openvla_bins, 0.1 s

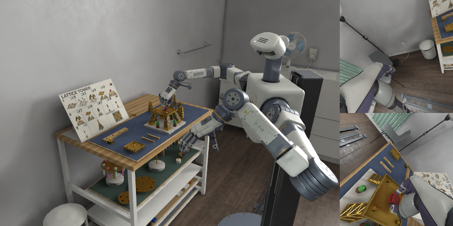R -30 -33 1775, -20 82 53, -60 33 -73, 11, tips 15 29 124, 15 64 125, 7 45 63, -10 42 56, -22 42 51. L 106 130 982, -1 92 40, 100 0 2, 96, tips 15 12 123, 21 -106 124, 4 -106 125, -13 -107 122, -28 -104 102. Base. Camera 806, 1 -92 -40

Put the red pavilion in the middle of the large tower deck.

128 128 128 128 128 128 0 128 128 128 128 128 128 128 128 128 128 128 128 128 128 128 128 128 128 128 128 128 255 128 128 128 128 128 128 128 128 128 128 128 128 128 128 128 128 128 128
